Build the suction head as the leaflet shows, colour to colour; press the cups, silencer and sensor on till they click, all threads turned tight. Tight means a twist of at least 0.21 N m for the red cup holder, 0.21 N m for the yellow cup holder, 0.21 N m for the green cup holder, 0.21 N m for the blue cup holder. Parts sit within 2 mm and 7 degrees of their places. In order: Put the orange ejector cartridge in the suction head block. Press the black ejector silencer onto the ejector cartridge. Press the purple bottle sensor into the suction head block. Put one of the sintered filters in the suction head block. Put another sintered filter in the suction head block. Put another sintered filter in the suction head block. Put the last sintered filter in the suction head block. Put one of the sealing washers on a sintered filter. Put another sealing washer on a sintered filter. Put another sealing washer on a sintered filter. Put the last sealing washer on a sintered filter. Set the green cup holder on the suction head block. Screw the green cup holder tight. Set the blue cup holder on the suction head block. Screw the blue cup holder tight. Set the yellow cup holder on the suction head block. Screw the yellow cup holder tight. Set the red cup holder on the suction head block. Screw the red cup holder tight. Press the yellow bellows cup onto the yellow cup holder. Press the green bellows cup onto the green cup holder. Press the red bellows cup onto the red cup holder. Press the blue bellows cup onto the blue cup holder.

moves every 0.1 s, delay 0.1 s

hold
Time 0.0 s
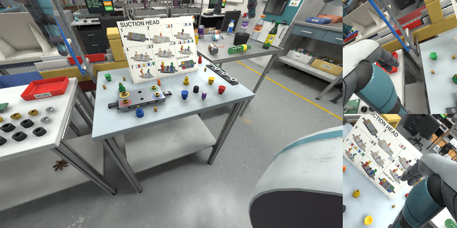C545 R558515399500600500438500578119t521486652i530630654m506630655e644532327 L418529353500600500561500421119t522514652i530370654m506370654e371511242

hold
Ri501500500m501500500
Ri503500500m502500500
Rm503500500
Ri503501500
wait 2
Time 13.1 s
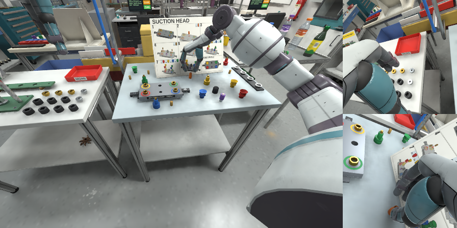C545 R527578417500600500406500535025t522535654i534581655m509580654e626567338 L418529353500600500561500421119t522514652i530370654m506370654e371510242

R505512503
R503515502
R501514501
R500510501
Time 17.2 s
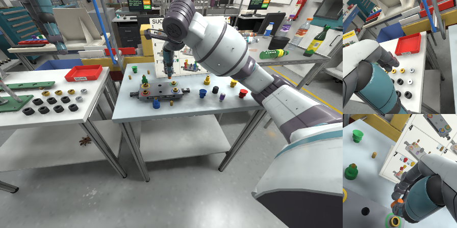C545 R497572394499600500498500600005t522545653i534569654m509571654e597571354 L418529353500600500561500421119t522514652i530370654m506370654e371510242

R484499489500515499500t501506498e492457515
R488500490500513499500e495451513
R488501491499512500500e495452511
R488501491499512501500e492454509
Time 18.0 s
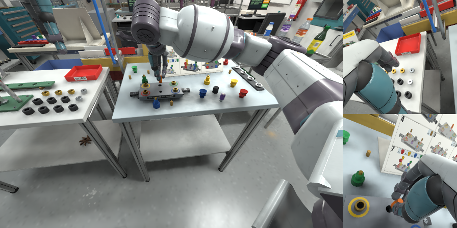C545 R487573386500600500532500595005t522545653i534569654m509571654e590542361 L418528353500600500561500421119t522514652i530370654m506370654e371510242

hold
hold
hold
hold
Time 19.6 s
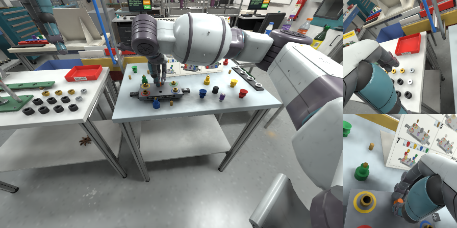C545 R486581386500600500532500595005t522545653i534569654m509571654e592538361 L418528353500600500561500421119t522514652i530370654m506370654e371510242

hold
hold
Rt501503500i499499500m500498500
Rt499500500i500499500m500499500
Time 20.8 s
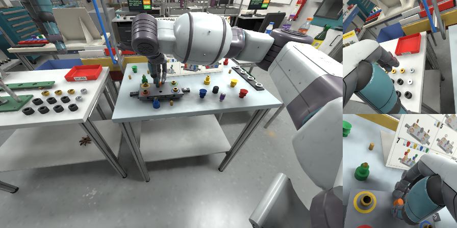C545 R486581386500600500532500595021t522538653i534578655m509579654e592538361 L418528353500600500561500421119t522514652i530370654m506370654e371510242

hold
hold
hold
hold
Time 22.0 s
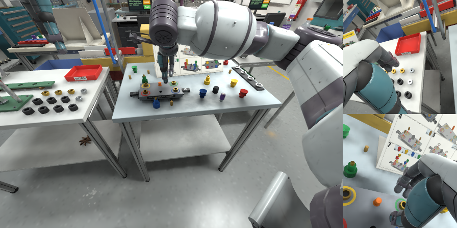C545 R500573385500600500512500599040t522528653i534588655m509588654e611536352 L418528353500600500561500421119t522514652i530370654m506370654e371510242

R548502497500482500500e565497458
R547502497500482501500
R548503497499482500500
R548502498499483501500
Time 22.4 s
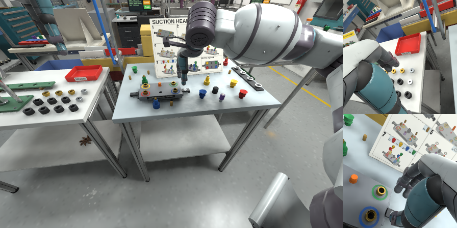C545 R519575384501600500487500599040t522528653i534588655m509588654e635536335 L418529353500600500561500421119t522514652i530370654m506370654e371511242

R548502498500483501500
R548502497500483501500
R548502497499482500500e542501445
R548503497499482500500
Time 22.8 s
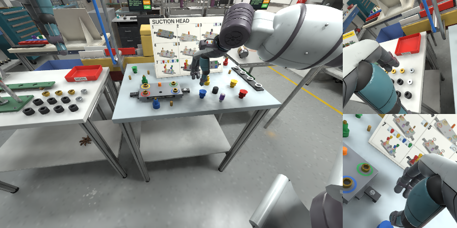C545 R538575383501600500464500593040t522528653i534588655m509588654e654535314 L418529353500600500561500421119t522514652i530370654m506370654e371511242

R544504499499483501500
R539506499499486501500
R529507499500490501500
R519508499500494500500
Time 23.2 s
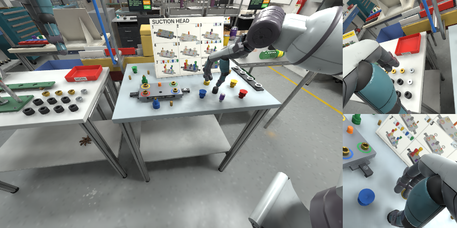C545 R553577382500600500446500584040t522528653i534588655m509588654e663535297 L418529353500600500561500421119t522514652i530370654m506370654e371511242

R510507499500496500500
R504505500
hold
hold
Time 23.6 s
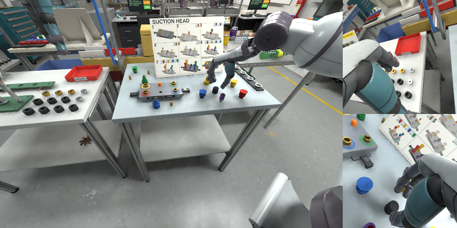C545 R556579382500600500443500582040t522528653i534588655m509588654e664535294 L418529353500600500561500421119t522514652i530370654m506370654e371511242

hold
R500505500
R500510500
R500515500e501504499
R500516500e500502499
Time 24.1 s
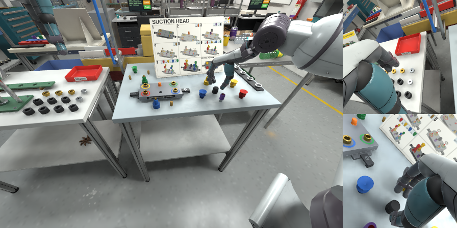C545 R556582382500600500443500582040t522528653i534588655m509588654e664535294 L418529353500600500561500421119t522514652i530370654m506370654e371510242

R500514500e500500499
R501511499e500500499
hold
hold
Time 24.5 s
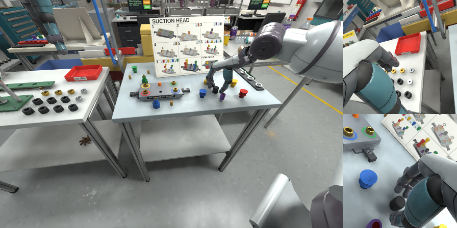C545 R556586382500600500443500582040t522528653i534588655m509588654e665535293 L418529353500600500561500421119t522514652i530370654m506370654e371510242

hold
hold
Rt500503500i500498500m500498500
Rt500506500i500495500m500495500
hold
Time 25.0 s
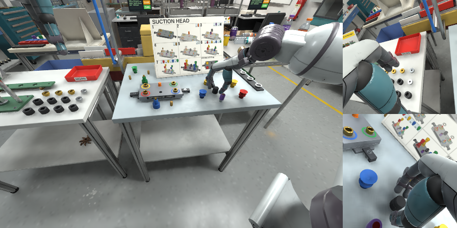C545 R556587382500600500443500582036t522530653i534586655m509586654e665535293 L418529353500600500561500421119t522514652i530370654m506370654e371511242

Rt500504500i500495500m500495500
Rt500504500i500495500m500495500
Ri500495500m500495500
Rt500503500i500495500m500495500
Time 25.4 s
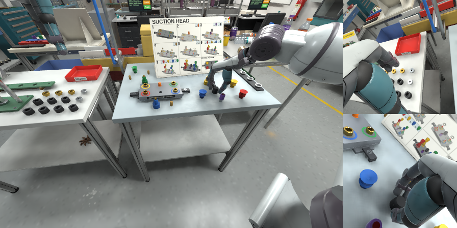C545 R556587382500600500443500582024t522535653i534580655m509580655e665535293 L418529353500600500561500421119t522514652i530370654m506370654e371511242

Rt500504500i500495500m500495500
Ri499495500m500495500
Rt500501500i499499500m500499500
Rt500510497i499496498m500496498
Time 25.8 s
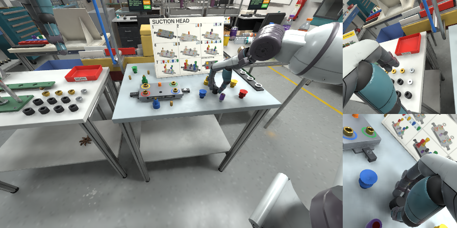C545 R556587382500600500443500582020t522536654i534576655m509577655e665535293 L418529353500600500561500421119t522514652i530370654m506370654e371511242

Rt501520494i499491497m499492496
R500499500t502526491i498488495m499489494
R500493500t502524492i498488496m499489495
R497486500t502524492i498487496m500488495
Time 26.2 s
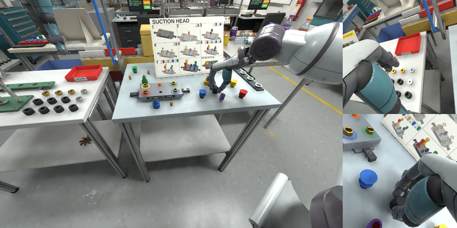C545 R556586382500600500443500582017t522539653i534576654m508576654e665535293 L418529353500600500561500421119t522514652i530370654m506370654e371511242

R484482501499497500500
R469484502499493500500
R456487504500491500500m499488495
R450490504500490500500
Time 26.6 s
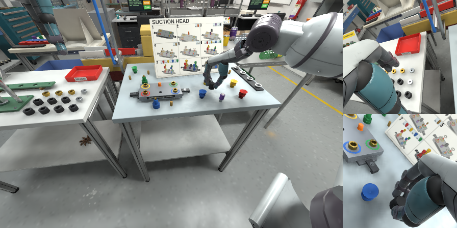C545 R546579382500600500437500578017t522539653i534575654m509576654e660535303 L418529353500600500561500421119t522514652i530370654m506370654e371511242

R448491504500490500500
R448491503500489500500
R448492503500489500500
R447492503500490500500
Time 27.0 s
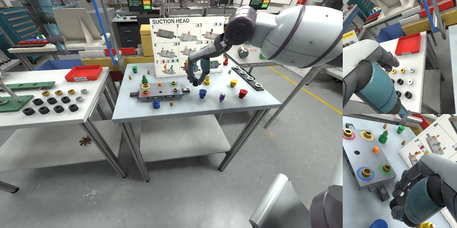C545 R525576384500600499426501567016t522539653i534575654m509576654e649535321 L418529353500600500561500421119t522514652i530370654m506370654e371511242

R447492504500490501500
R447492504500489501500
R448492503501489501500
R449492503501490500500e460498535
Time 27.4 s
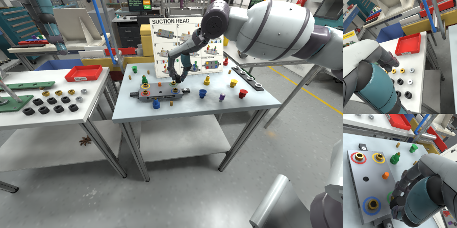C545 R504573385500600499417500556016t522539653i534575654m509576654e634536337 L418529353500600500561500421119t522514652i530370654m506370654e371510242

R454495503500491500500e464497529
R461497503500492500500e467497524
R473503501500495501500
R484505501501497501500
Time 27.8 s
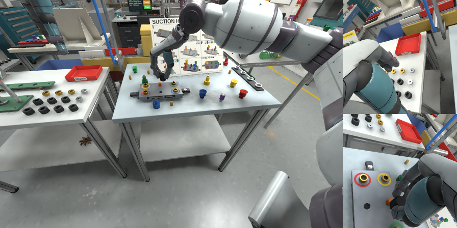C545 R488572386501600499411501546016t522539653i534575654m509576654e621535347 L418529353500600500561500421119t522514652i530370654m506370654e371510242

R493504500
hold
R500500500
hold
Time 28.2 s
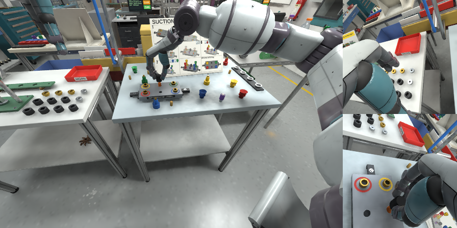C545 R486573387500600500411500546016t522539653i534575654m509576654e619536348 L418529353500600500561500421119t522514652i530370654m506370654e371511242

hold
R500503500
R501507500
R501509500
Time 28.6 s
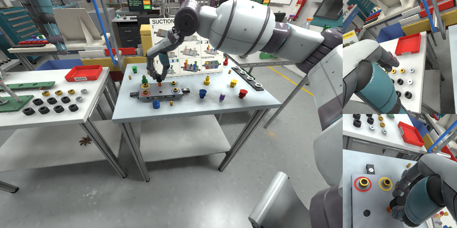C545 R486574387500600500411500546016t522539653i534575654m509576654e620536347 L418529353500600500561500421119t522514652i530370654m506370654e371511242

R501508500
R500508499
R500509499
R500509500
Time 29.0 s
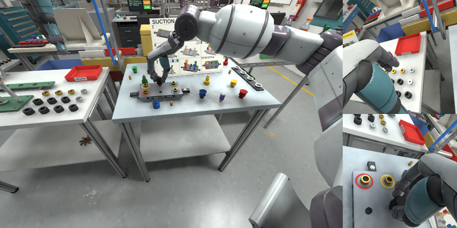C545 R486577386500600500411500546016t522539653i534575654m509576654e620537347 L418529353500600500561500421119t522514652i530370654m506370654e371511242

R500508500
R500507500
R500506500
R500508500
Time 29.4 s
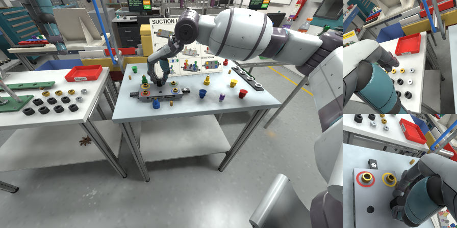C545 R486579387499600500411499546016t522539653i534575654m509576654e620537347 L418529353500600500561500421119t522514652i530370654m506370654e371511242

R500511500
R500513500
R500515501499500499500
hold
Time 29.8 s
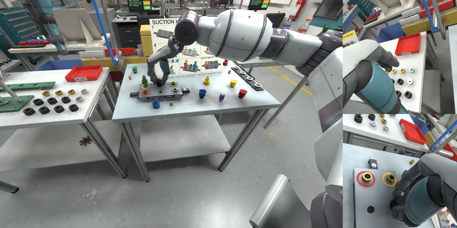C545 R486580387499600501411499546016t521539653i534575654m509575654e620538348 L418529353500600500561500421119t522514652i530370654m506370654e370511243

hold
R500509501
R500505500
R500501500
R500497500
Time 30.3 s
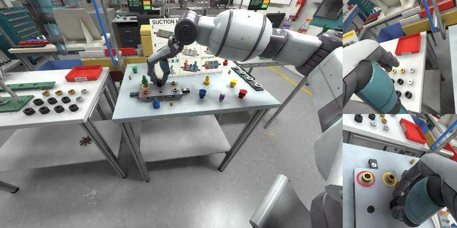C545 R486579387500600500411500546016t522539653i534575654m509575654e620538347 L418529353500600500561500421119t522514652i530370654m506370654e371511242

R500497500
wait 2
Rt501513497i499494498m500494498
Rt500499500i500499500m500499500
Ri500501500m500501500
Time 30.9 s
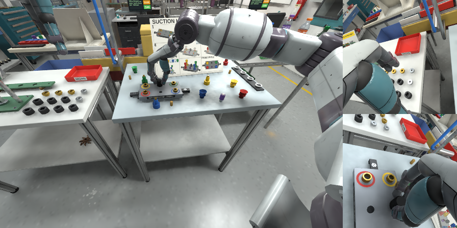C545 R486579386500600500411500546018t522538653i535576655m509576655e620538347 L418529353500600500561500421119t522514652i530370654m506370654e371510242

hold
Rt500500499i500501499m500501499
Ri500501500
Rt500496500i500505500m500505500
Rt500491500i500511500m500510500
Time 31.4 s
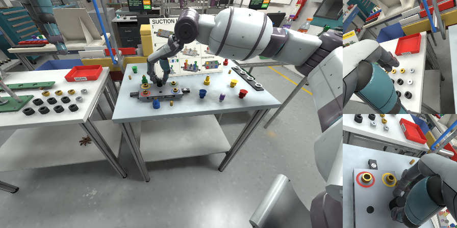C545 R486579386500600500411500546022t522536653i535578655m509578654e620538347 L418529353500600500561500421119t522514652i530370654m506370654e371511242

R500500500t500491501i499510500m500511500
Rt500495500m500506500
hold
hold
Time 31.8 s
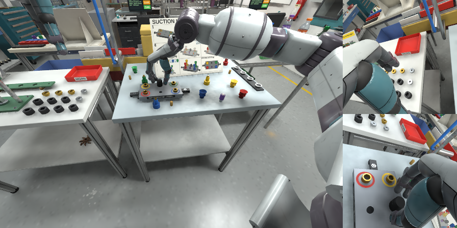C545 R486578386500600500411500546040t522528653i534588655m509589654e620538347 L418529353500600500561500421119t522514652i530370654m506370654e371511242

R500496500
R500487500
R505477499
R514470496500499500500e509491494
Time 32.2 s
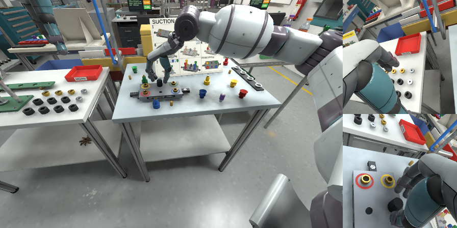C545 R487574386500600500411500546040t522528653i534588655m509588654e620537347 L418529353500600500561500421119t522514652i530370654m506370654e371510242

R529474491e523491484
R544486486500498500500
R555498483499498500500
R559504482499497500500
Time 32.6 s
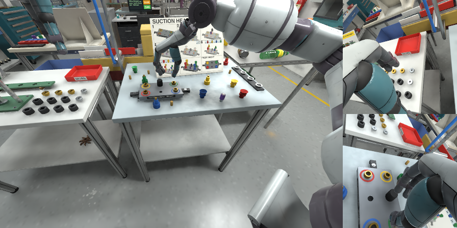C545 R502567381500600500410500543040t522528653i534588655m509588654e633535337 L418528353500600500561500421119t522514652i530370654m506370654e371510242

R558505483
R558506482499498500500
R558506482499497499500
R558506482499497499500
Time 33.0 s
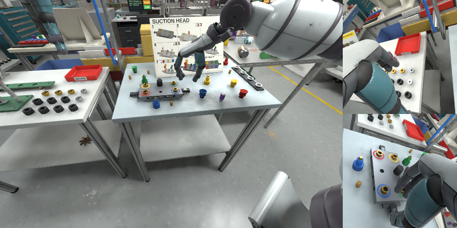C545 R525569374500600500409500540040t522528653i534588655m509588654e651535318 L418529353500600500561500421119t522514652i530370654m506370654e371510242

R558506482499497499500e535502446
R559507483499498500500e532504443
R554507484499498500500e527507447
R547508486499498499500
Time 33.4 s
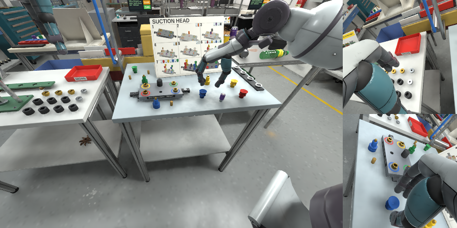C545 R548572367499600500407499537040t522528653i534588655m509588654e664536295 L418529353500600500561500421119t522514652i530370654m506370654e371511242

R535509489
R524511493499499499500
R512509497
R505505499
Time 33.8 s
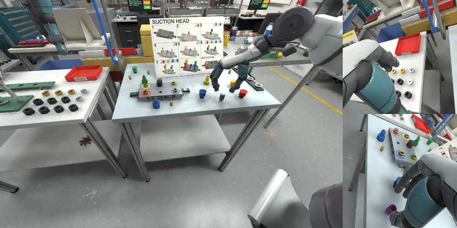C545 R558576364500600500407500536040t522528653i534588655m509588654e668537285 L418529353500600500561500421119t522514652i530370654m506370654e371511242

hold
R500500500500500500500
hold
R500501500t500501500i500498500m500499500
R500505501t500500501i500499500
R500510501t500506499i499497499m500498499
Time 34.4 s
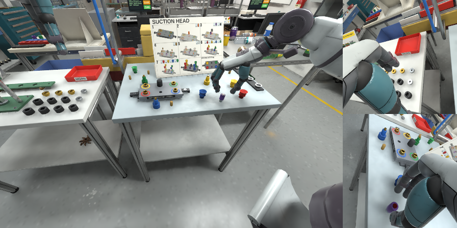C545 R559576364500600500407500536039t522528653i534588655m509588654e668537284 L418529353500600500561500421119t522514652i530370654m506370654e371510242

R500515501t500501500i500499500m500499500
R500517500t500503500i500497500m500497500e500502499
R500514500t500507499i500497500m500497500
R500509500t500499500i500499500m500500501
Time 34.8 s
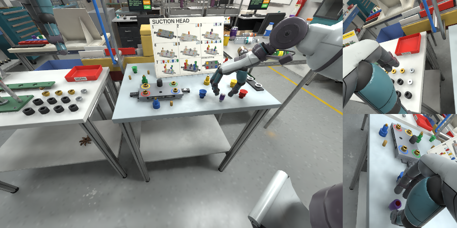C545 R558582364500600499407500536034t522531653i534585654m509586654e668538284 L418529353500600500561500421119t522514652i530370654m506370654e371511242

Rt500501500i500499500m500499500
Rt500507499i500495499m500496499
Rt500499501i500500501m500499500
R500500500i500501501
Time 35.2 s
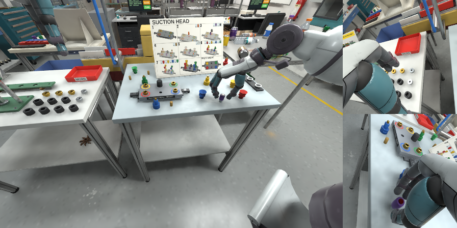C545 R558584364500600500407500536025t522536652i534581654m509583654e668538284 L418529353500600500561500421119t522514652i530370654m506370654e371511242

hold
Rt500503500i500496499m500497500
Rt500506500i500493500m500495500
Ri500494500
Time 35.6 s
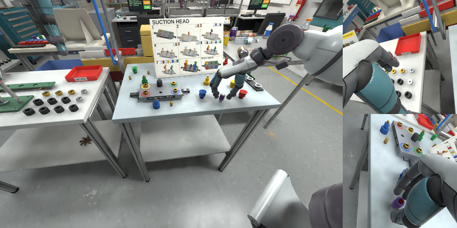C545 R558584364500600500407500536027t522534653i534581655m509582654e668538284 L418529353500600500561500421119t522514652i530370654m506370654e371511242

Rt500505500i500495500m500495500
Rt500504500i500494500m500495500
Rt500505500i500494500m500495500
Rt500502500i500494500m500495500
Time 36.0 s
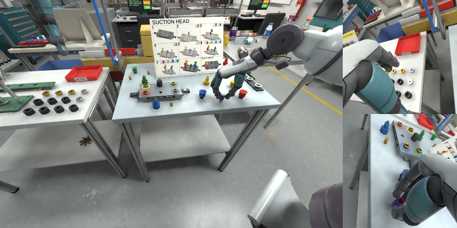C545 R558584364500600500407500536015t522540654i534575655m509576654e668538284 L418529353500600500561500421119t522514652i530370654m506370654e371511242

Rt500500499i500500499m500495500
Rt500506498i499496498m500498499
Rt501517495i498492497m500496497
Rt502522494i498489497m500494496
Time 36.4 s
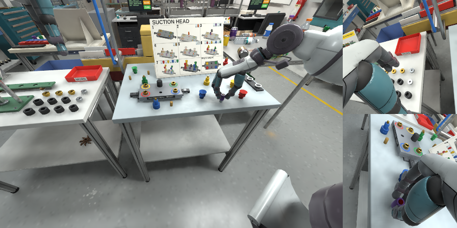C545 R558584364500600500407500536013t521540653i534572654m509573655e668538284 L418529353500600500561500421119t522514652i530370654m506370654e371511242

Rm499493497
R500495500t503518495m499492497
R500488500
R496477501i498489496
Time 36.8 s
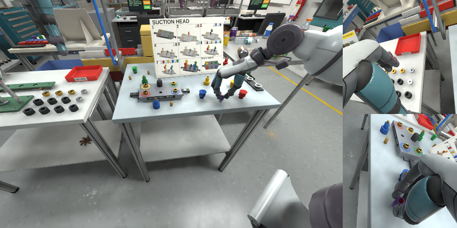C545 R558583364500600500407500536010t521543653i534572655m509573654e668538284 L418529353500600500561500421119t522514652i530370654m506370654e371511242

R489468502e495502515
R475468503
R459478505500499500500
R446489506t504521493i498488496m500491496
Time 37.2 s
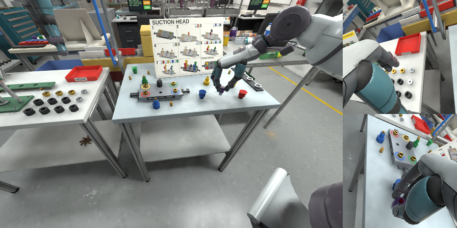C545 R552572365500600500407500536010t520542653i534572655m509573654e664537294 L418529353500600500561500421119t522514652i530370654m506370654e370511242

R441495507500499500500t504519493i498489496m500492496
R441497507500499500500e469499554
R442498507t504521493i497488496m499491496
R442498507t504520493
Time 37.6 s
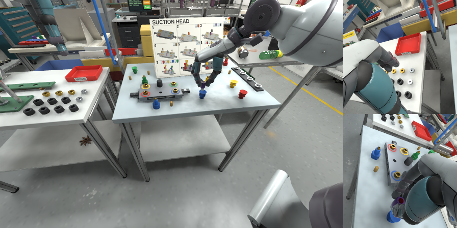C545 R529569368500600499406501534010t521542653i535572655m509573654e653535315 L418529353500600500561500421119t522514652i530370654m506370654e371511242

R441497507501499501500t504522493
R441498506t504524492i497486495m499490496
R442499506t504525491i497485494m499489495
R446503506501499500500
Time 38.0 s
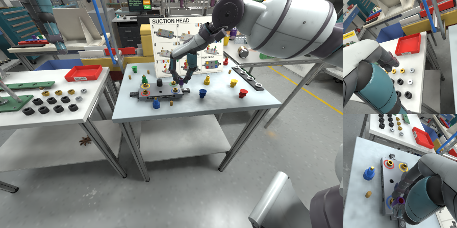C545 R506568370500600499406500533009t521543653i535572655m508573654e636535335 L418528353500600500561500421119t522514652i530370654m506370654e371510242

R454508506m500490495e463499531
R467512504
R482513502
R493512501
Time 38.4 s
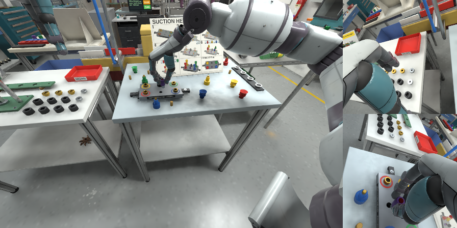C545 R489571372501600500405501532009t521543653i535571655m509572654e624536344 L418529353500600500561500421119t522514652i530370654m506370654e371511242

hold
Rt504519494i496489496m500493497
Rt504517494
Ri497489496
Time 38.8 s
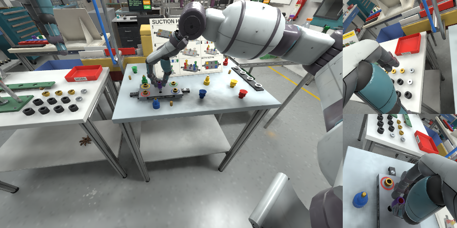C545 R488574373500600500405500533009t521543653i534572655m509572654e624536345 L418529353500600500561500421119t522514652i530370654m506370654e371511242

R501501500
R501504500500500501500
R501507499500500502500
R501509499
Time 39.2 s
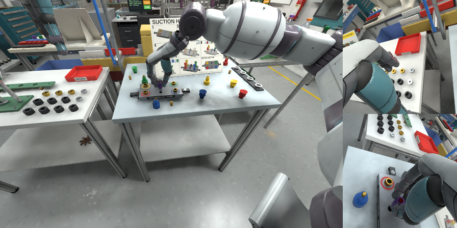C545 R488575373500600500405499533009t521542653i534572655m509572654e625537344 L418529353500600500561500421119t522514652i530370654m506370654e371511242

R500508500
R500508500
R500508500
R500508500
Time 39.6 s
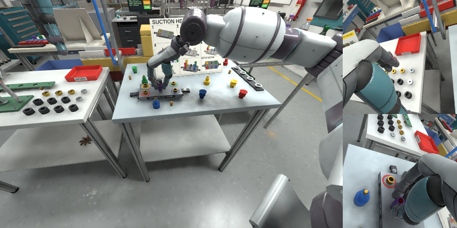C545 R488578372499600500405499533009t521542653i534572655m509572654e626537343 L418529353500600500561500421119t522514652i530370654m506370654e371511242

R500507500
R500507500
R500506500
R500508500t504521494i497487496
